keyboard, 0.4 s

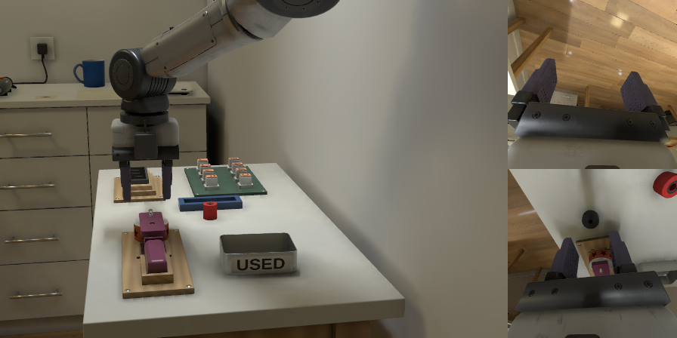R -158 280 1004, 0 100 1, 99 0 16, 46. L -495 131 908, 0 100 0, -94 0 -33, 94. Camera 344, 0 24 97, 100 -1 0

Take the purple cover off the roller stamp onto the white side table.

R> d16 r15 s74 q1 z3
